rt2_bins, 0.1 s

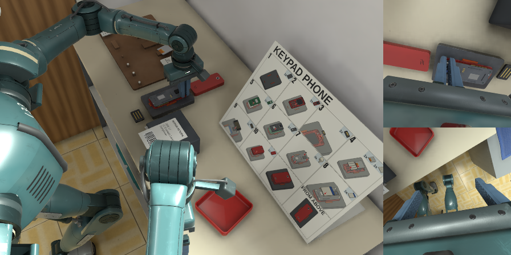R 374 -182 220, 0 0 -100, 0 -100 0, 110. L 486 297 39, 0 -1 -100, -96 -29 0, 5. Base. Camera 348 -430 841, 13 58 -80, 98 -21 0

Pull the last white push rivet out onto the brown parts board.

0 128 128 128 128 128 128 0 128 128 130 128 128 128 254 128 128 128
